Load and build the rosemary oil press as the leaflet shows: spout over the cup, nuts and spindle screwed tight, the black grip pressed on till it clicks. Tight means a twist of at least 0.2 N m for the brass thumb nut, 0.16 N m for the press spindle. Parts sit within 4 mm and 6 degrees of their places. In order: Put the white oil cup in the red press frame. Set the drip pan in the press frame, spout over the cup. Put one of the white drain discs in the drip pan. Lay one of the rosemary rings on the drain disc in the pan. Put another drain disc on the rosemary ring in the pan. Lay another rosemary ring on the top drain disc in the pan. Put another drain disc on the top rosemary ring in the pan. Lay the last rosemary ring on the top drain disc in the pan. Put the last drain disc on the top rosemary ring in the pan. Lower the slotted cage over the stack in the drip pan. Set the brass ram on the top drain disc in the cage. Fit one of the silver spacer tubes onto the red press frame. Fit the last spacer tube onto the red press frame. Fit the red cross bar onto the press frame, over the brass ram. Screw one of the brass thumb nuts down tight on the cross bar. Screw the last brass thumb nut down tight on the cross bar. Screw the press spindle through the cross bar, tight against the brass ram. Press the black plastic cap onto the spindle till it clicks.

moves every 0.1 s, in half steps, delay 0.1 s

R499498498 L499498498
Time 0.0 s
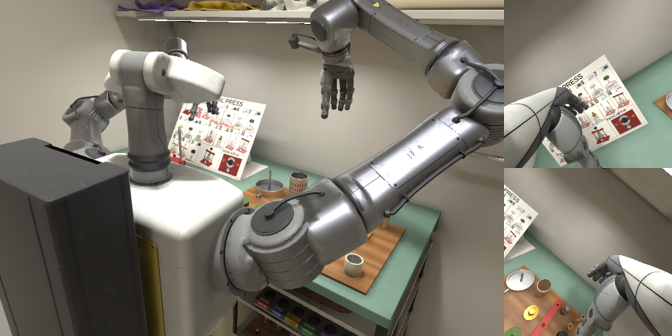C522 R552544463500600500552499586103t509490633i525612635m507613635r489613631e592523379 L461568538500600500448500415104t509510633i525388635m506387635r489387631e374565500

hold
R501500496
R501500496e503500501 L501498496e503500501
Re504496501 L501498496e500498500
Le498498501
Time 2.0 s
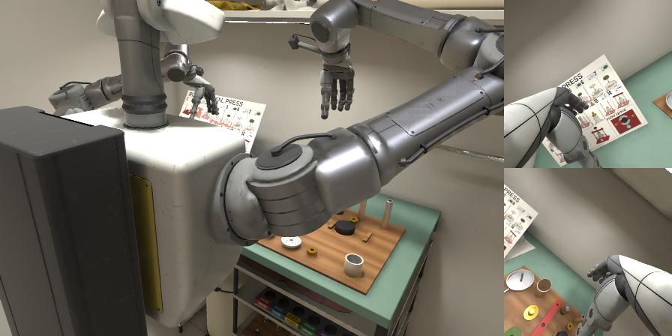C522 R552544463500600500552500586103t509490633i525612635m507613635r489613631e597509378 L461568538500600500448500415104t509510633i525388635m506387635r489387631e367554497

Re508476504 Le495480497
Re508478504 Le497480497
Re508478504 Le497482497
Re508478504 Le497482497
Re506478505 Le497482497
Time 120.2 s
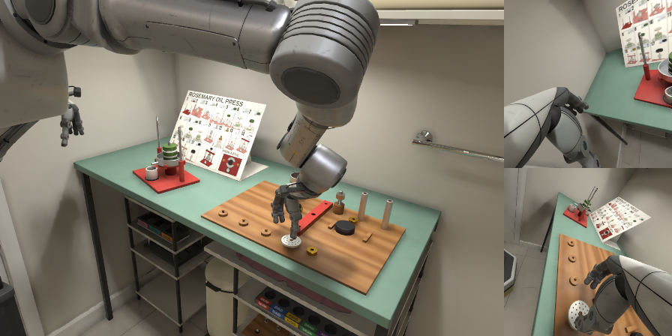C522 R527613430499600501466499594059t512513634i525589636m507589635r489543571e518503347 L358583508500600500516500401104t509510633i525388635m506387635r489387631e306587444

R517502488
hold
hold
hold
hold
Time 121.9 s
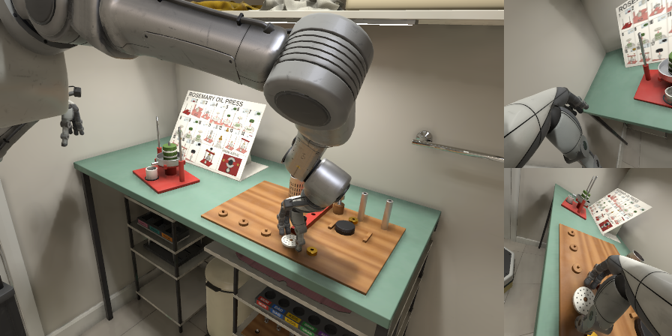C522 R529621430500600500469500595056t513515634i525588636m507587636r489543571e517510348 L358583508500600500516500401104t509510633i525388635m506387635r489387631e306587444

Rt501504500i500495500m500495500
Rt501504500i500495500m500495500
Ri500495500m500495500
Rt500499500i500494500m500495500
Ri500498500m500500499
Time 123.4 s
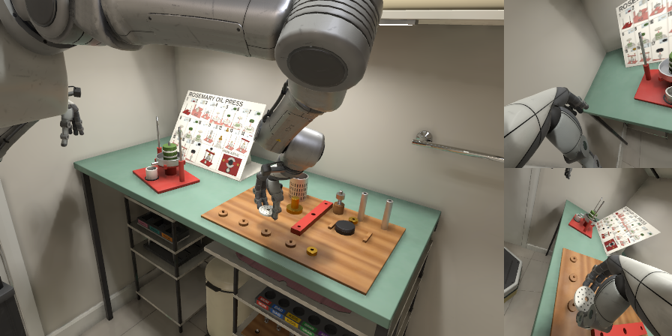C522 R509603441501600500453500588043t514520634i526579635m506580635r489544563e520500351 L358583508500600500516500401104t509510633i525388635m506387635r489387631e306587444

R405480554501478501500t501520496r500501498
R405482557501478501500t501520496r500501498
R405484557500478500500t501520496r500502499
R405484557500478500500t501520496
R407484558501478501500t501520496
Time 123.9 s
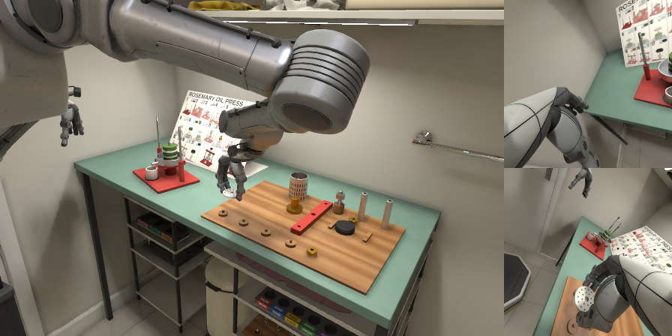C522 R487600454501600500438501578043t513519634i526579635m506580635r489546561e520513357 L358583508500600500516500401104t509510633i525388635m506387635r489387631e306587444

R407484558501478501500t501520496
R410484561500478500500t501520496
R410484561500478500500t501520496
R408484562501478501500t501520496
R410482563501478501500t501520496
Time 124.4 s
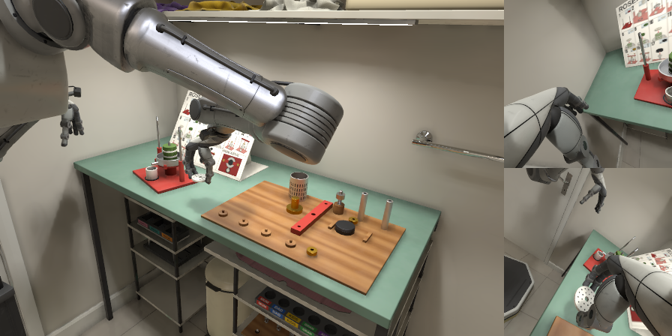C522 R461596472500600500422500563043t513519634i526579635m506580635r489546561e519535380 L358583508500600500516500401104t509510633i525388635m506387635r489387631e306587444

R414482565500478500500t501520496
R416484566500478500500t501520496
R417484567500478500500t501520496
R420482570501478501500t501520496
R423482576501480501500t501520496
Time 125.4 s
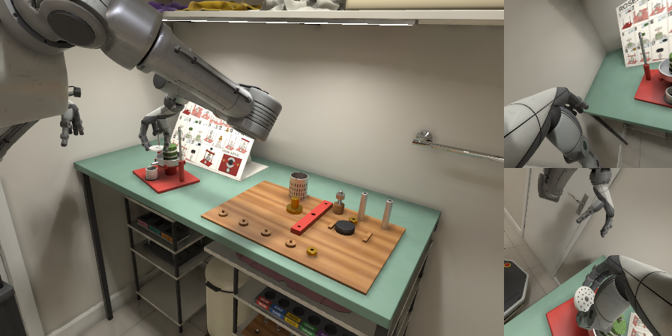C522 R423588514500600499404501526043t513519634i526579635m506580635r489546561e499541441 L358583508500600500516500401104t509510633i525388635m506387635r489387631e306587444

R497486591501480501500t501520496m500489497
R518490580501482501500t501520496
R532496563503486500500t501521496i498491499
R532500544503488500500t501521496
R525508523t501521496
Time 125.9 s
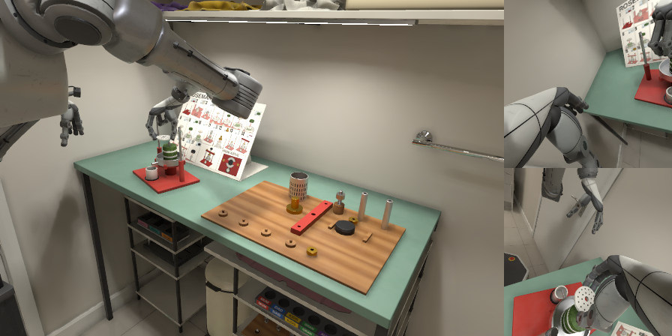C522 R427587534500600500401500511043t513519634i525579635m507580635r489546561e491534457 L357583508500600500516500401104t509510633i525388635m506387635r489387631e306587444

R512514508t501521496i499490498
R504510501501500499500t501521496
Rt501521496
Rt501521496
Rt501521496
Rt501521496
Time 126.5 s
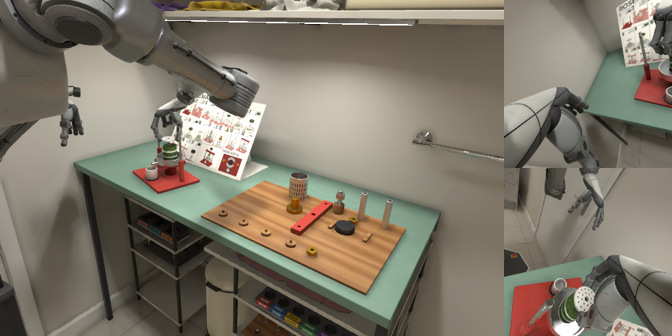C522 R428589535500600500400500510043t513519634i525579635m507580635r489546561e490534457 L357583508500600500516500401104t509510633i525388635m506387635r489387631e306587444

Rt501521496
Rt501521496
Rt501521496
R501498496t501521496
Rt501521496
Rt501521496
R500498497t501521496
Rt501521496
Rt501521496
R500500497t501521496
R500502497t501521496
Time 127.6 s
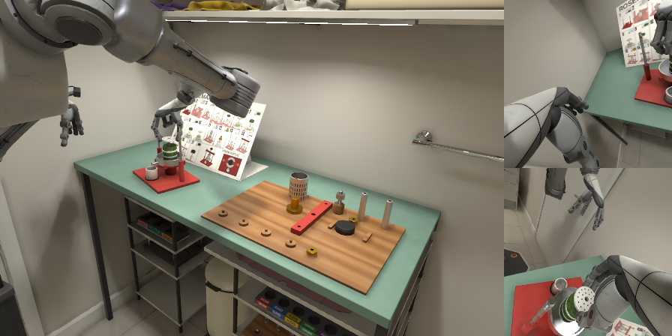C522 R429590535500600500400500510043t513519634i525579635m507580635r489546561e490534457 L357583508500600500516500401104t509510633i525388635m506387635r489387631e306587444

R500506497t501521496
R500514497t501521496
R500518497t501521496
R500514497499500499500t501521496
R500510497t500511499i499495500m500495499
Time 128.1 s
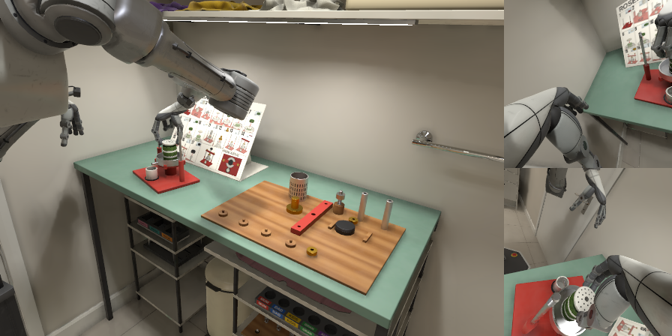C522 R429593535500600500400500510043t513519634i525579635m507580635r489546561e489536457 L357583508500600500516500401104t509510633i525388635m506387635r489387631e306587444

Rt500499500i500499500m500499500
R500502497i500501500m500501500
Rt500499500
Ri500501500m500501500
Rt500499500i500501500
Rt500497500i500503500m500503500
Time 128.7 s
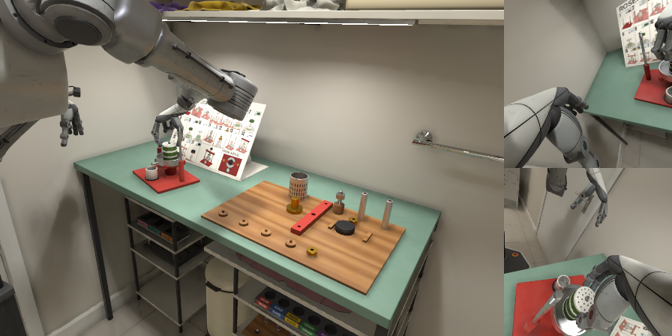C522 R429594535501600500400501510048t513517634i526581636m507582635r489546561e488536457 L357583508500600500516500401104t509510633i525388635m506387635r489387631e306587444

hold
Rt500499500
R504486496499502501500t500499500i500503500m500502500r500498505
R513466493499504501500t499496500i500506500m500505500r500497507
R535454486500512500500t499493500i500509500m500509500r500497507
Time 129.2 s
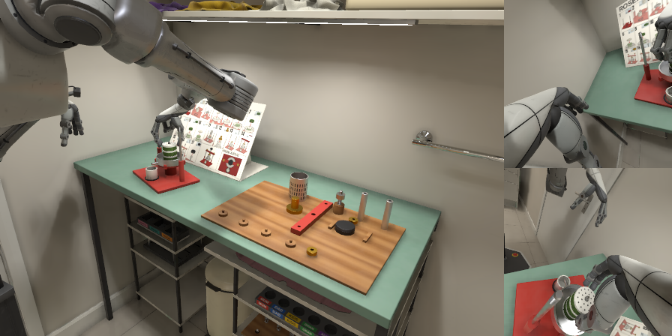C522 R429592535500600499401500511054t513515634i526585636m507585635r489545563e490535456 L357583508500600500516500401104t509510633i525388635m506387635r489387631e306587444

R563458474500524500500t499492500i500509500m500509500r500499506
R584472466500532500500
R595486463500536500500
R598498463500536500500r500500501
R597506462500536500500
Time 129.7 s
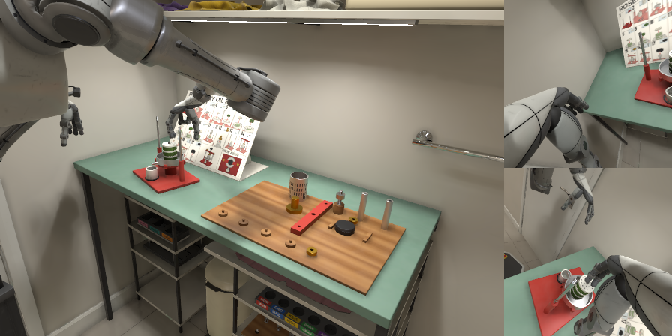C522 R449585528500600500407500535072t511506634i526595636m507595635r489543571e506533439 L358583508500600500516500401104t509510633i525388635m506387635r489387631e306587444

R597510465500538500500
R597512465500536500500
R595512463500536500500
R597512462500536500500
R595512463500536500500
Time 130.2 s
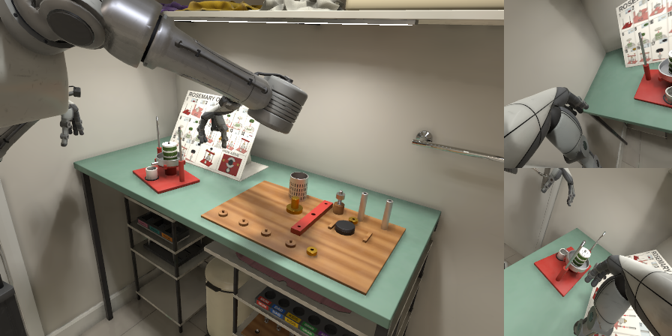C522 R475588518500600500424500565072t511506634i526595636m507595635r489543571e516533417 L358583508500600500516500401104t509510633i525388635m506387635r489387631e306587444

R595512463500538500500
R595512463499538499500
R594512465499536499500
R595512463501536499500
R595512463501536499500
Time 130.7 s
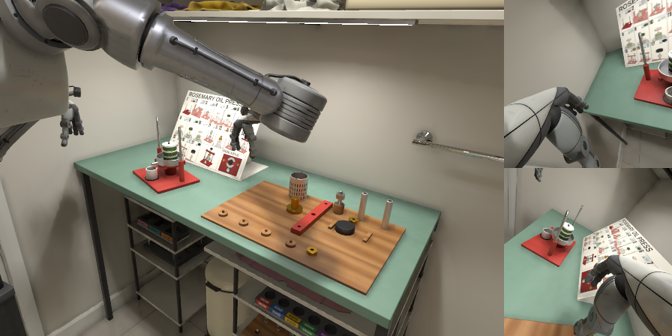C522 R501591509499600499450500587072t511506634i526595636m507595635r489543571e520532400 L358583508500600500516500401104t509510633i525388635m506387635r489387631e306587444

R595512463500538497500
R594512465499538499500
R592510466500536500500
R587510466501534499500
R578508469500530497500
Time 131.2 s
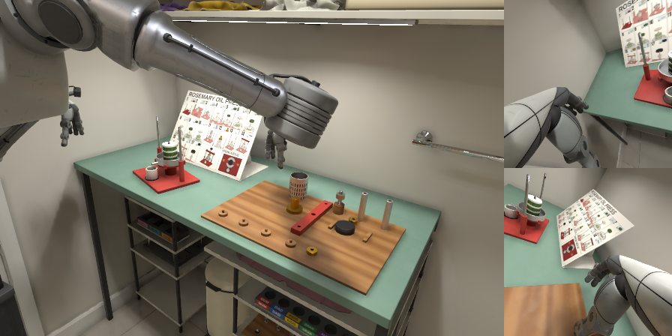C522 R527595500498600500482500598072t511506634i526595636m507595635r489543571e521530389 L358583508500600500516500401104t509510633i525388635m506387635r489387631e306587444

R563508474500526497500
R549504480500520497500
R536502485499514499500
R522500491500510500500
R507500496
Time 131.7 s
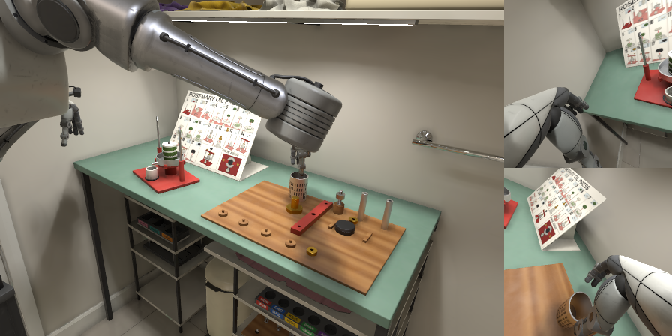C522 R541597494499600500500500600072t511506634i526595636m507595635r489543571e521530386 L358582508500600500516500401104t509510633i525388635m506387635r489387631e306587444

R500498497
hold
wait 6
R494496500
hold
hold
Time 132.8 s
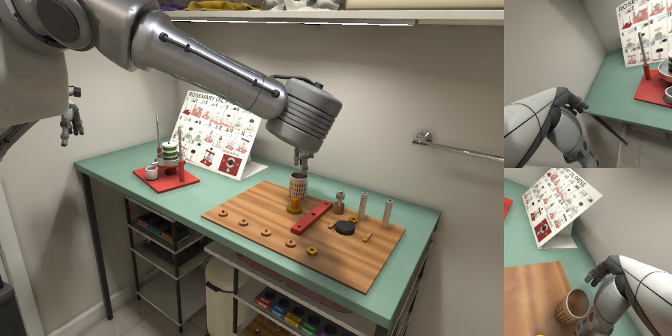C522 R542597494499600500502500600072t511506634i526595636m507595635r489543571e521530386 L358583508500600500516500401104t509510633i525388635m506387635r489387631e306587444

hold
R494514500e499504507
R493532502
R494538503500500497500
R496536502
R496526499
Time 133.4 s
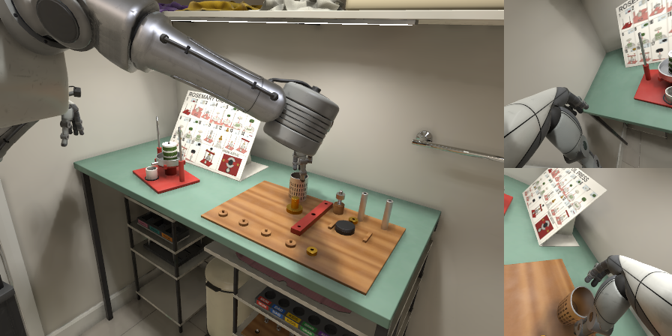C522 R542603495500600500502500600072t511506634i526595636m507595635r489543571e519534388 L358583508500600500516500401104t509510633i525388635m506387635r489387631e306587444

R496516499t500501500i500499500m500498500
R496508499t501505500i500496500m500495500
R497504497
Rt501504500i500496500m500495500
Rt501504500i500496500m500495500
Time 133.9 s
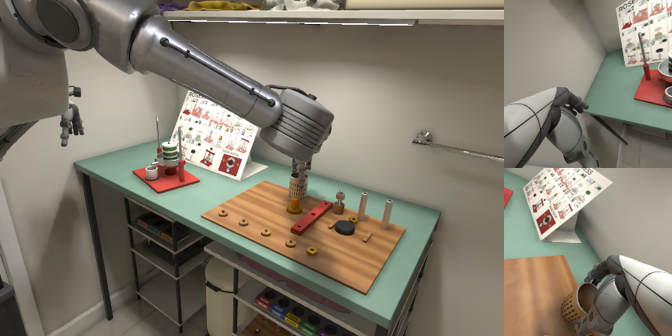C522 R541607495500600500502500600064t512510634i526591636m507591635r489543571e519535388 L358583508500600500516500401104t509510633i525388635m506387635r489387631e306587444

Rt501504500i500496500m500495500
Rt501504500i500495500m500495500
Rt501504500i500495500m500495500
Rt500499500i500495500m500500499
Rt500499500i500495500
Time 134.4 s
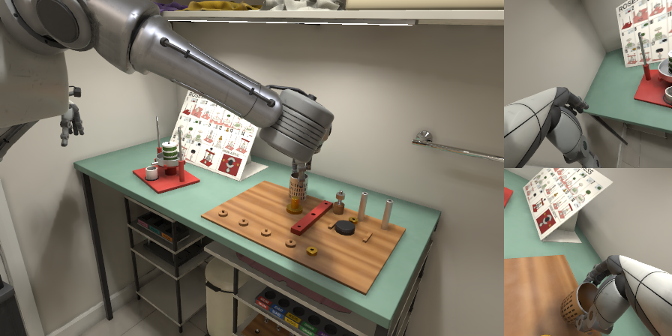C522 R542607495500600500502500600054t513514634i526585636m507585636r489543571e519535388 L358583508500600500516500401104t509510633i525388635m506387635r489387631e306587444

Rt500501500i500499500m500499500
Rt501513499i499495499m500493499r500500499
Rt502524496i499490498m500488498r500500497
R496494499t502531494i499486497m500485496
R490474499t502529494r500500497
